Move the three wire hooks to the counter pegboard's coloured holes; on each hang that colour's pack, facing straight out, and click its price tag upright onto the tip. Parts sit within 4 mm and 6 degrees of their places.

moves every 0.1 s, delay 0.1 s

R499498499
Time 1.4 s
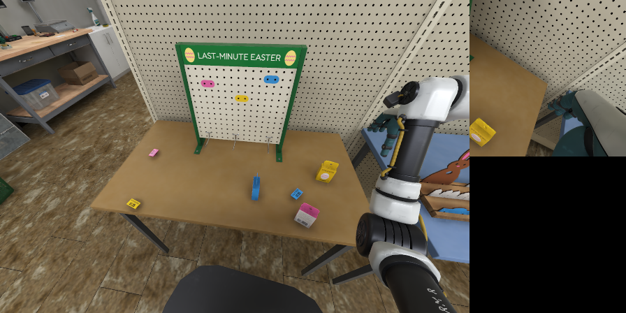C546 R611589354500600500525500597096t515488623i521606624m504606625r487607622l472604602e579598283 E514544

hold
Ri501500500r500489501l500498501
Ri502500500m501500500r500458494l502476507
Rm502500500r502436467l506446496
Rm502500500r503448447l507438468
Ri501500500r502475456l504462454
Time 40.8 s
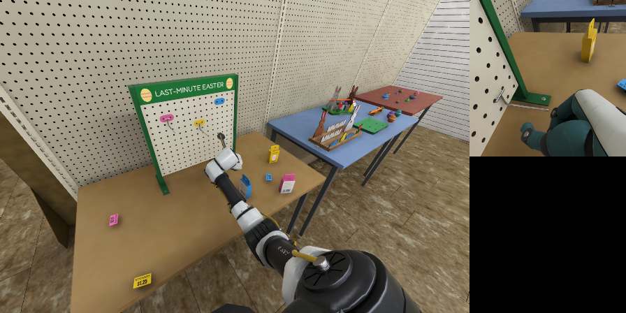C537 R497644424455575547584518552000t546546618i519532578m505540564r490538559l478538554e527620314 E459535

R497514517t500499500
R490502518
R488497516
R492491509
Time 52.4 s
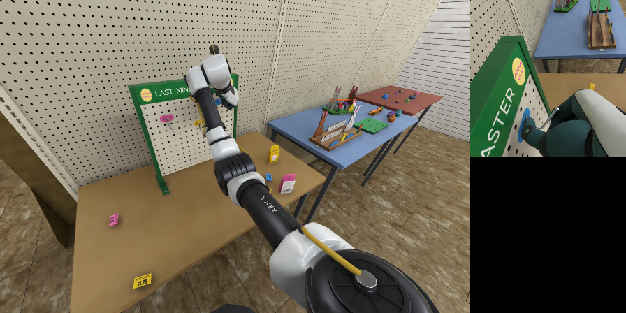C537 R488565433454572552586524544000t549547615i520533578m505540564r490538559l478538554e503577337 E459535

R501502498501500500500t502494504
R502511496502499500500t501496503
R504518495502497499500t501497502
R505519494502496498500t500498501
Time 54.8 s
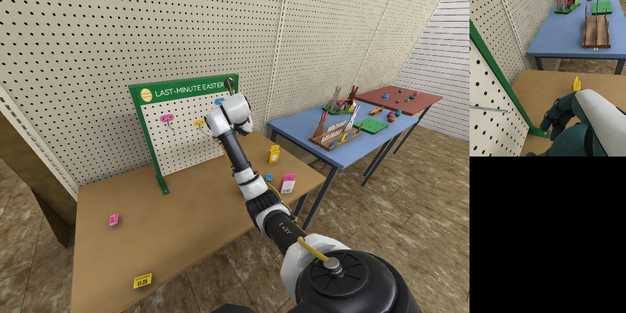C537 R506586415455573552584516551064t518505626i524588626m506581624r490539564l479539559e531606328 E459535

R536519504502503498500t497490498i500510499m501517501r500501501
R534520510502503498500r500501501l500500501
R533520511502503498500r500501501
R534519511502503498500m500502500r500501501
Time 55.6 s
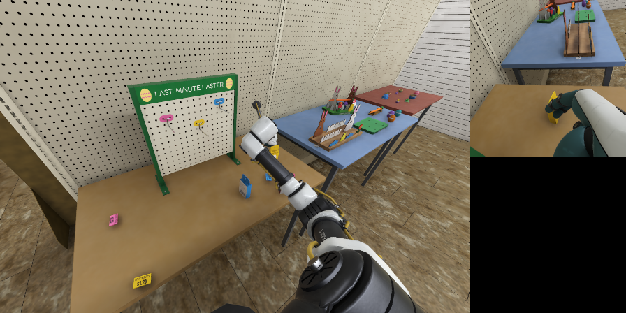C537 R535604424464572559589509544088t515496624i524598625m507598625r490540566l479539560e567603321 E459535

R535520511502504497500
R534520511502503497500
R534520511502503498500
R534519511502503498500
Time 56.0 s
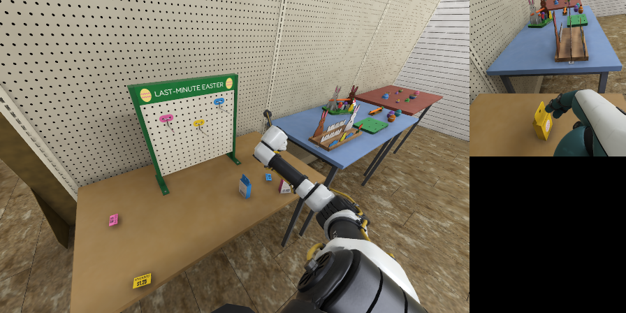C537 R549613429469572562591505540088t515496624i524598625m507598625r490540566l479539560e576598318 E459535

R535519511502504498500
R533519510502504498500
R530518509502503498500
R524514507501502498500
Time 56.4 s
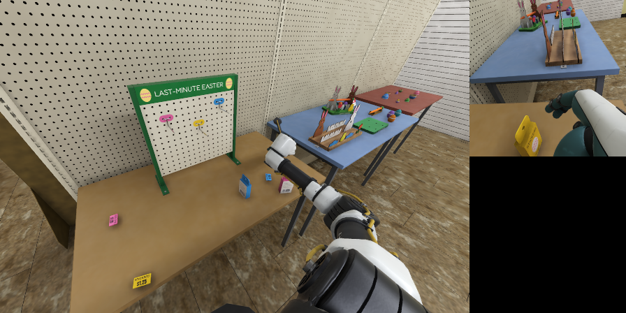C537 R563622434474571565593501536088t515496624i524598625m507598625r490540566l479539560e578598317 E459535

R519510505501502498500
R510504502
R503501500
R500498499
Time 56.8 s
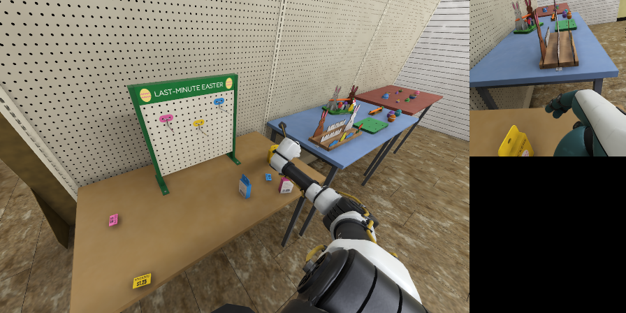C537 R568625436476571566594500534088t515496624i524598625m507598625r490540566l479539560e577598317 E459535

hold
hold
R497508508t500506500i500495500m500495500
R493518517
R489524521500500501500t500506500i500495500m500495500
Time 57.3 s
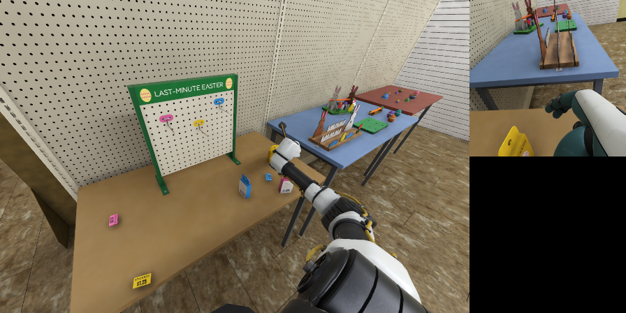C537 R568628438476571566594500534082t515499624i524595626m507596625r490540566l479539560e570603319 E459535

R490522520t500506500i500496500m500495500
R491519518t500506500i500495500m500495500
R493517516t500506500m500495500
R494515514501501500500t500505500i500495500m500495500
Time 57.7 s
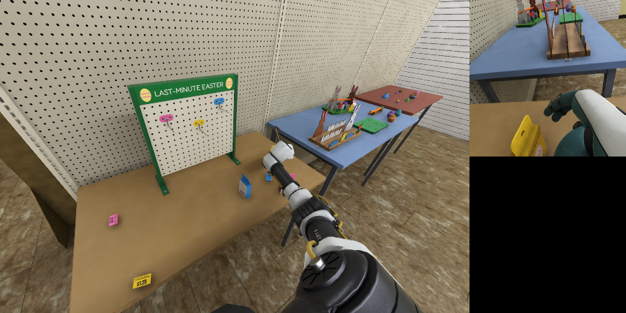C537 R565637447475571566594500535069t515506624i523590625m506589625r490540566l479539560e553604325 E459535

R494513512t500505500i500495500m500495500
R495507507t500505500m500495500
R497501501500500500500t500505500i500495500m500495500
Rt500504500i500495500m500495500
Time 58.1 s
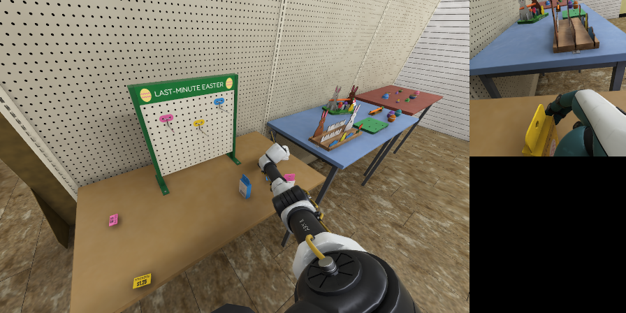C537 R563643452476571566594500534057t515512624i523584625m506583625r490540566l479539560e544601330 E459535

Rt500504500i500495500m500495500
Rt500499500i501500500m500499500
Rt500505500i500499500m500499500l500500499
R500497498t500510499i500497499m500497499r500500497l501500497
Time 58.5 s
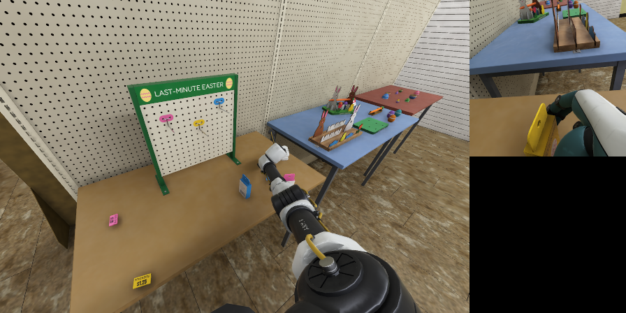C537 R563643451476571566594500534055t515512624i524581626m506581625r490540566l479539560e544601330 E459535

R500495498t501513499i499495500m500495499
R499483497r500500497
R497470495t501512499i499493500m500493499r500500497l501500497
R486466488500499500500
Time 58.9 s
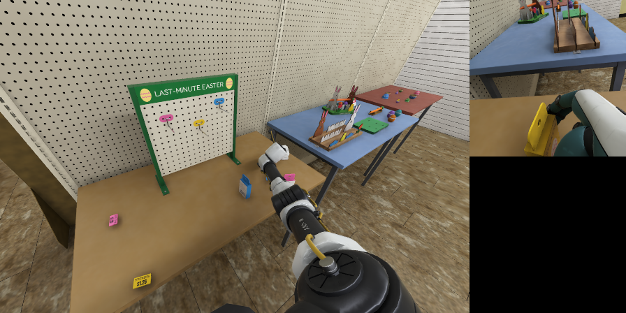C537 R562639451476571566594500534052t515514624i523581626m506581625r490540563l479539557e548602329 E459535

R473470481500498500500i500493499r500500497
R463474474500498500500r500500497l500500498
R458478471500498500500
R455481470500498500500r500501497l500500498
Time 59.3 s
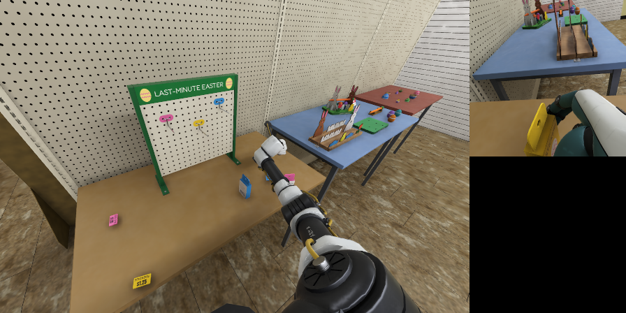C537 R551628444475571566593500536052t515514624i524580625m507580625r491540559l479539554e553608323 E459535

R455482471500497500500
R454481471500497500500
R455481471500497500500r499501499l500501499
R455481470500497500500
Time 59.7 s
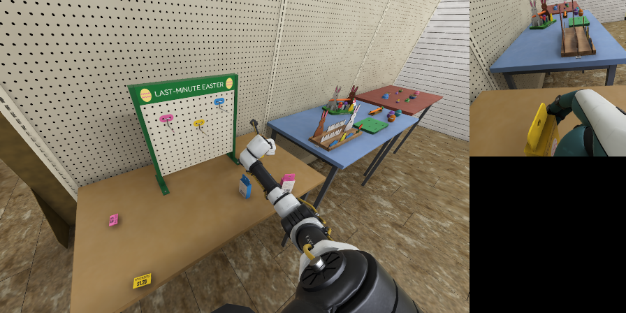C537 R533621432473571565592500539052t515514624i524580625m507580625r491541557l479539552e549613319 E459535

R455482471500497500500
R455482472500497501500r500501499l500501499
R455481472500497501500
R455480471500496500500
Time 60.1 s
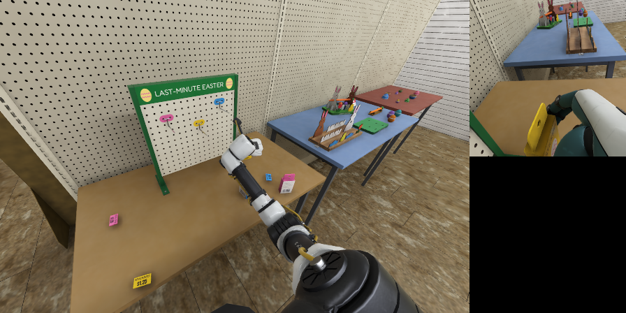C537 R514614421470571564591500542052t515514624i524580625m507580625r490542556l478541551e536619316 E459535

R456481471500496500500
R456481471500496500500
R456481472500495500500
R458482476500494500500
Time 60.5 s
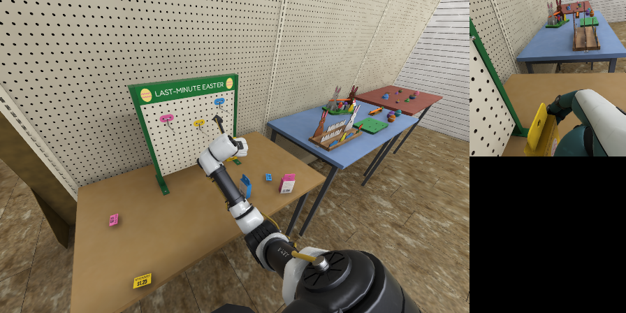C537 R496607410467571562588500547052t515514624i524580625m507580625r490542556l478541551e519621311 E459535

R461484481500493500500
R469489495500495500500
R478495508500497500500
R488498511
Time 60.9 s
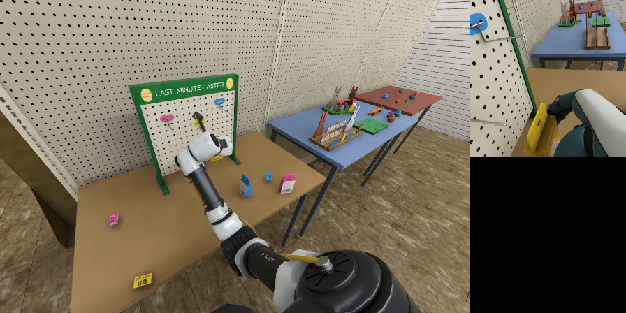C537 R482602406462571559584500554052t515514624i524580625m507580625r490542556l478541551e507619309 E459535

hold
hold
hold
hold
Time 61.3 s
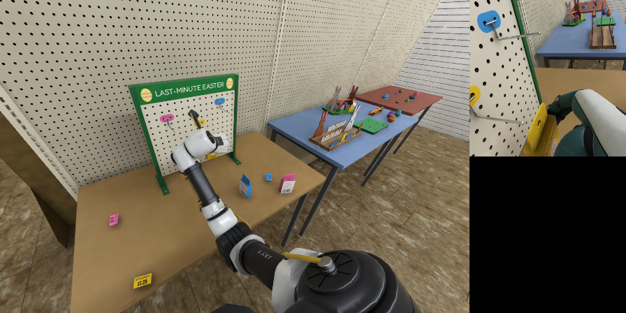C537 R480602408462571559584500554052t515514624i524580625m507580625r490542556l478541551e506618309 E459535

R495499504500499501500
R490500509499499501500
R490500511
R492499509
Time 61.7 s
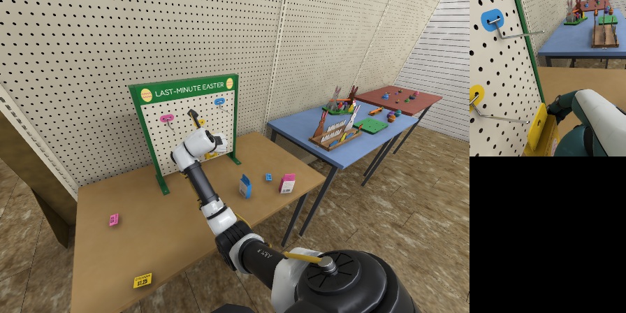C537 R477602410461571558583501555052t515514624i524580625m507580625r490542556l478541551e504616311 E459535

R492499509
R491498511
R490499513
R490499514
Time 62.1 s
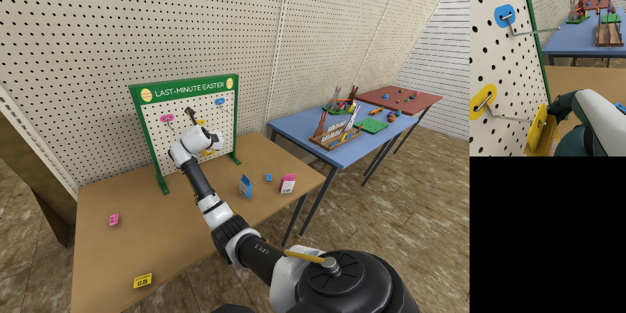C537 R474603415461571558583501555052t515514624i524580625m507580625r490542556l478541551e502613314 E459535

R492501511
R494500508
hold
hold
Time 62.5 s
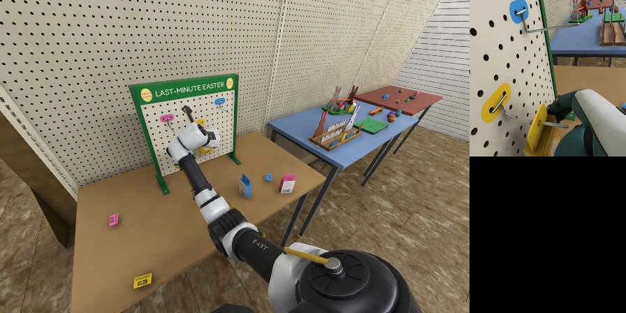C537 R471604420461571558583501555052t515514624i524580625m507580625r490542556l478541551e500610316 E459535

hold
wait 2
R500499499t501506500i500497500m500497500
Rt499500500i500499500m500499500
Rt500498500i500502500m500502500
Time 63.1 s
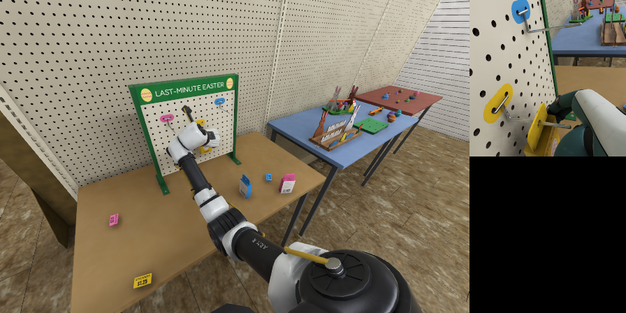C537 R471604420460571558583501555053t515513625i524580625m507581625r490542556l478541551e500610316 E459535

Rt500496500i500504500m500504500
Rt500491500i500510500m500510500r500499502l500499501
Rm500508500r500497503l500498505
Ri500505500r500499506l500499504
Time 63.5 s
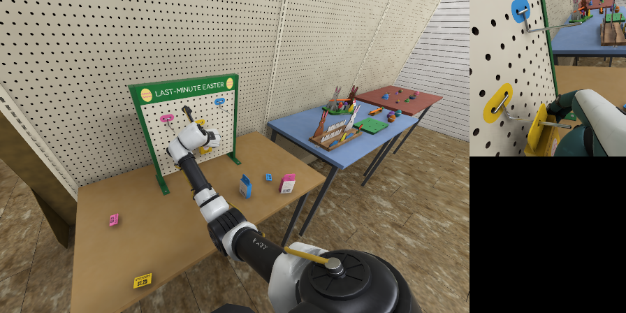C537 R471604420460571558583501555066t515507625i524587626m507587626r490542557l478540552e500610316 E459535

Rt500499500r500499504
Rr500500503l501500502
Rr500500502
R502497496r500500502
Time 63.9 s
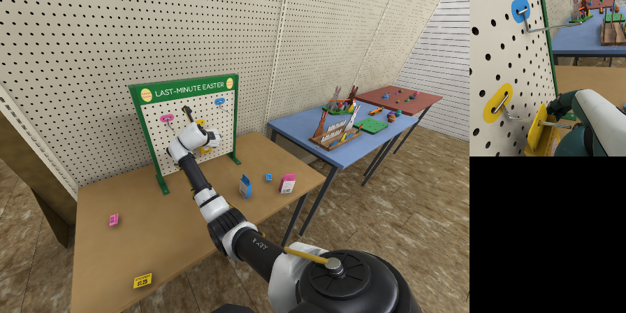C537 R471604420461571558583501555072t515504625i524590625m507590625r490540562l479539556e500610316 E459535

R505497491r500500502l500500502
R507498487r500500502
R508499486r500500502l500500502
R510499483r500500502l500500502
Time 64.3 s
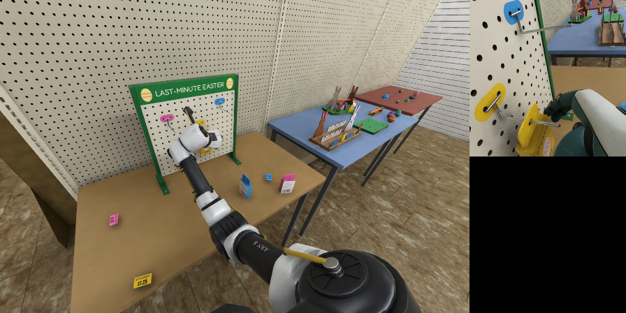C537 R473604416460571558583501555071t515504625i524590625m507590625r490540565l478539558e502613314 E459535

R513498479
R514498477
R513498480
R509499485
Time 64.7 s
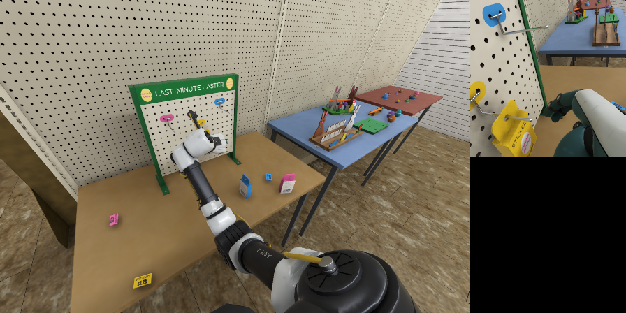C537 R479604408460571558583501555071t515504625i524590625m507590625r490540566l478539560e506619309 E459535

hold
R500498497
hold
hold
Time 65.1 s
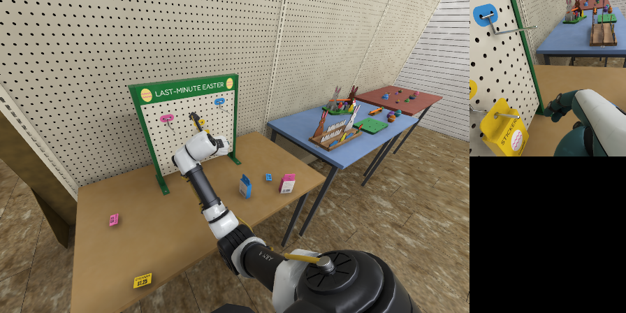C537 R480604407461571558583501555071t515504625i524590625m507590625r490540566l478539560e507619309 E459535

hold
B499498501
B496493503
B493488506
B490483508
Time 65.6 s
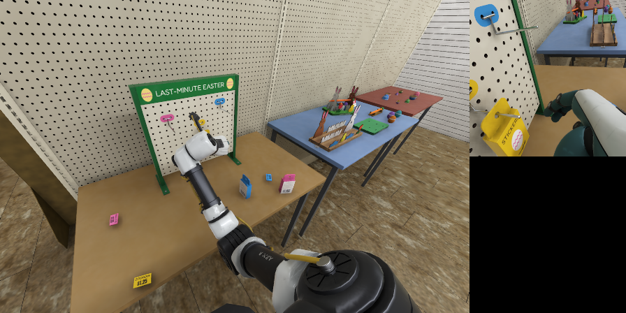C537 R480604407461571558583501555071t515504625i524590625m507590625r490540566l478539560e509619309 E459535

B488478510
B486473512
B484469514
B482466515
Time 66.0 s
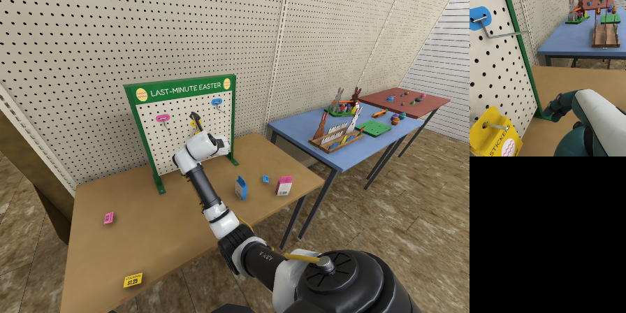C537 R480604407461571558583501555071t515504625i524590625m507590625r490540566l478539560e509619310 E459535

B481464517
B479460518
B478458519
B477457520
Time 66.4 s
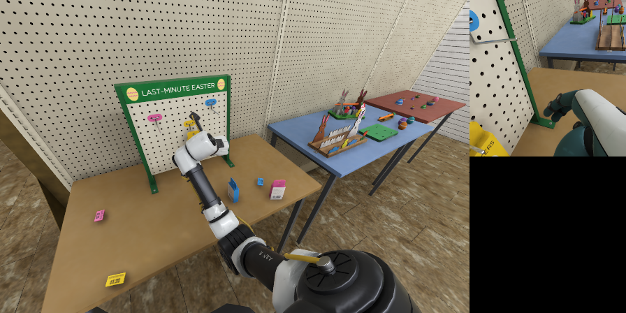C537 R480604407461571558583501555071t515504625i524590625m507590625r490540566l478539560e510619310 E459535

B477456520
B476455520
B477456520
B477457520
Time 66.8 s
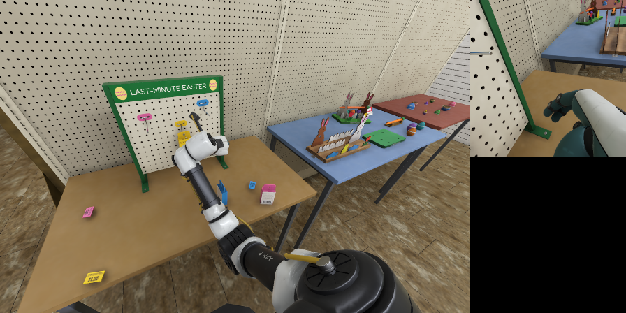C537 R480604407461571558583501555071t515504625i524590625m507590625r490540566l478539560e509619309 E459535

B478458519
B479459519
B480463517
B481465516
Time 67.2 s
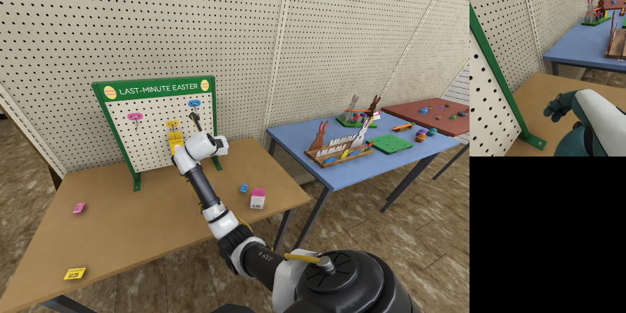C537 R479604407461571558583501555071t515504625i524590625m507590625r490540566l478539560e508619309 E459535

B484470514
B486473512
B488477510
B490482508
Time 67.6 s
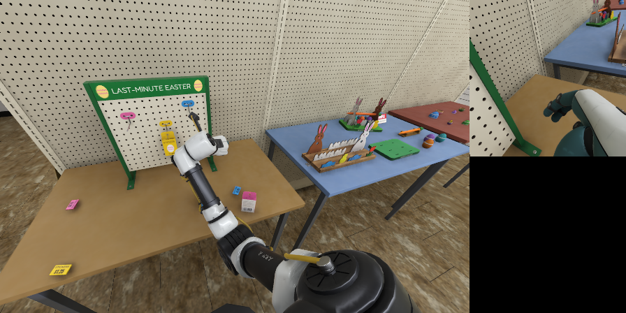C537 R479604406460571558583501555071t515504625i524590625m507590625r490540566l478539560e507619309 E459535

B493487506
B495492504
hold
hold
